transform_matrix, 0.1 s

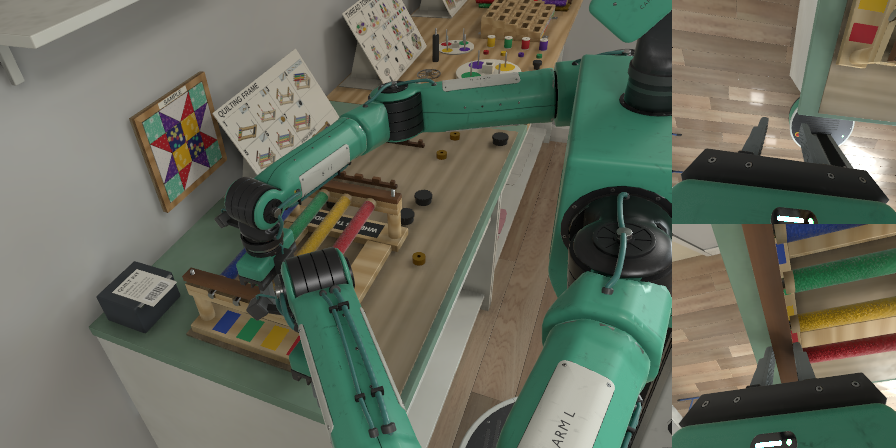R 588 189 972, 0 0 -100, -8 -100 0, 27. L 402 360 1011, 0 0 -100, -13 -99 0, 46. Base. Camera 159 780 1677, 35 -71 -61, -92 -37 -10
right matrix: 0.997 -0.081 0.005 0.588 -0.081 -0.997 -0.001 0.189 0.005 0.000 -1.000 0.972; gripper: 0.027
left matrix: 0.992 -0.129 0.001 0.402 -0.129 -0.992 -0.002 0.360 0.001 0.002 -1.000 1.011; gripper: 0.046
base: 0.000 0.000 0.000

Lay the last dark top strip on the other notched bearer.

right matrix: 0.997 -0.082 0.007 0.587 -0.082 -0.997 0.001 0.189 0.007 -0.002 -1.000 0.970; gripper: 0.000
left matrix: 0.992 -0.129 0.001 0.403 -0.129 -0.992 -0.001 0.360 0.001 0.001 -1.000 1.010
